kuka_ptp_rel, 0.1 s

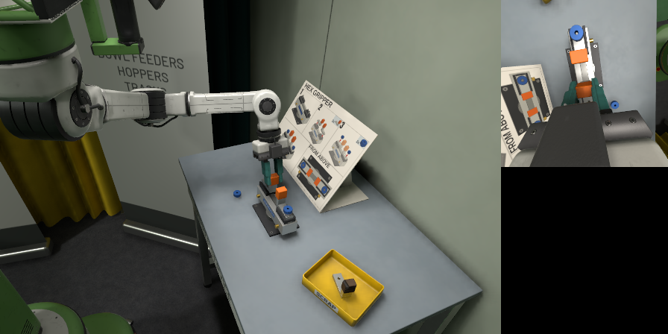R joints -80 63 85 85 -81 -86 71, 772 203 135, 9 -31 -95, -96 -27 0, 27. Torso joints 558. Base. Camera 613 -541 760, 9 79 -61, 99 -11 1

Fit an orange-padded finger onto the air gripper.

GRIP(0.0)
